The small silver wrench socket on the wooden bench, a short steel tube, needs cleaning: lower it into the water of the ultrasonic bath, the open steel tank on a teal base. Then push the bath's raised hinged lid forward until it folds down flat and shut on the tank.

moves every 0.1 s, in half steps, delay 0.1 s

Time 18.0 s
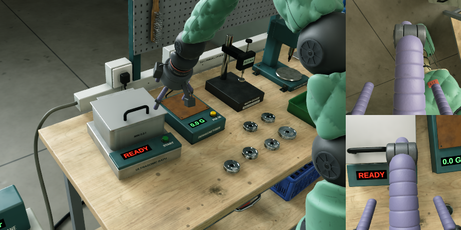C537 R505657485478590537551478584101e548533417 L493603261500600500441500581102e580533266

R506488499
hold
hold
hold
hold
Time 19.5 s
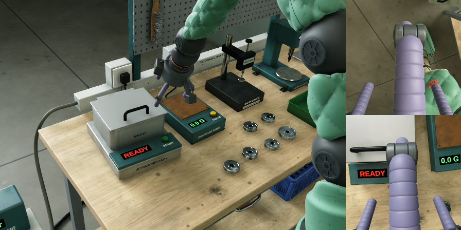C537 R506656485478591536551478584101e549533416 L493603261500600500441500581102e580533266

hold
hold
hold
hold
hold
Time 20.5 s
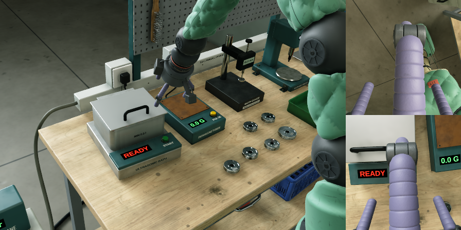C537 R506656485478591536551478584101e549533416 L493603261500600500441500581102e580533266

done
